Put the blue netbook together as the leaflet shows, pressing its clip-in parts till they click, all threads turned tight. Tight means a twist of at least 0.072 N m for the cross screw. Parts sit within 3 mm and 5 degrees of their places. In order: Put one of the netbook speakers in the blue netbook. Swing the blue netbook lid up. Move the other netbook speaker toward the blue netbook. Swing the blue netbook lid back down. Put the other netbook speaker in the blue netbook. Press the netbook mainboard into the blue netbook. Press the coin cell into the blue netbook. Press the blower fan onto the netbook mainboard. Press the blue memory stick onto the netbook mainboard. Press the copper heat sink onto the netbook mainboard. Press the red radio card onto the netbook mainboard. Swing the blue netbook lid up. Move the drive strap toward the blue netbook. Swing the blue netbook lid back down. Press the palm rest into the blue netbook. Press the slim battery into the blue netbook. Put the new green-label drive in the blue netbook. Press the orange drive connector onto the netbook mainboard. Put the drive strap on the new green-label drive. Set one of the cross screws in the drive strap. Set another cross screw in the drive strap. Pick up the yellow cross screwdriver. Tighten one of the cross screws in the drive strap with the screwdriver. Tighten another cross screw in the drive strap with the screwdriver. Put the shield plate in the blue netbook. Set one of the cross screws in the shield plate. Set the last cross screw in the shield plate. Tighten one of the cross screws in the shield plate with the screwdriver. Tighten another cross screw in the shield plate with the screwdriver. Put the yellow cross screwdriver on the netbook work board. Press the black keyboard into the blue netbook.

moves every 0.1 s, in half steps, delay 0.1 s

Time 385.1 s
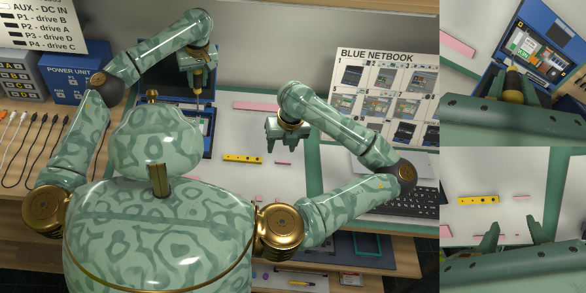C553 R549722413499600505599501510052e607688371 L489710464500600500410500456029e433671420

L496496495499396498500
L497498497499396498500
L501498496500394500500
L501498496500394500500
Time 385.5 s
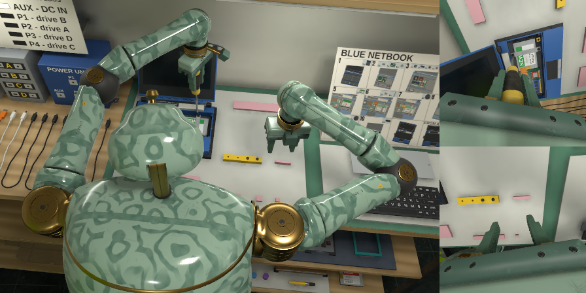C553 R549722413499600505599501510052e607687371 L488710463501600500458500409029e432668419

L503498495500396500500e503490495
L501498497500396500500e504502499
L501498497500396500500e502504499
L501500497500394500500
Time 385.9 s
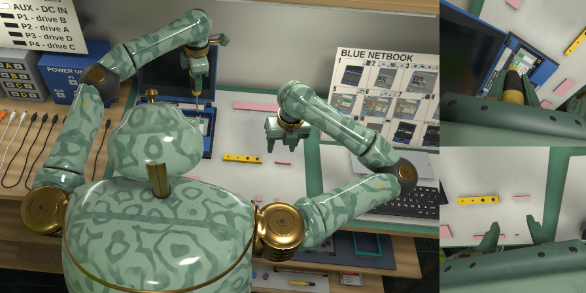C553 R549722413499600505599501510052e607687371 L489710463500600500542500409029e432666418

L499498498499394498500e501498502
L501496496501396497500e499502503
Re499500498 L504498499500396500500e503506501
L504500499500394500500e506504500
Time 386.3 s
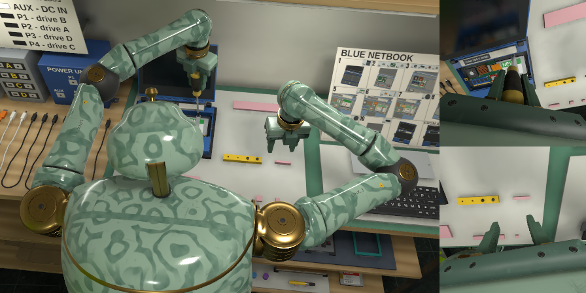C553 R549721413499600505599501510052e607687371 L489709462501600500589500455029e432666418

L503504501500394500500e501504502
L503496501502396499500e504498501
L501496497502398499500e505506503
L502496499500406500500
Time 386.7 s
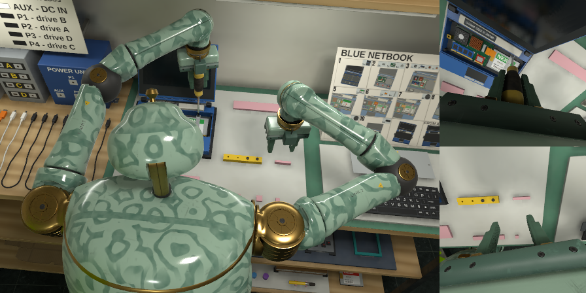C553 R549721413499600505599500510052e607687371 L490709463500600500592500539029e433666418

L503502501500420500500
L501506502500452500500
L500508500
L497506497501498497500
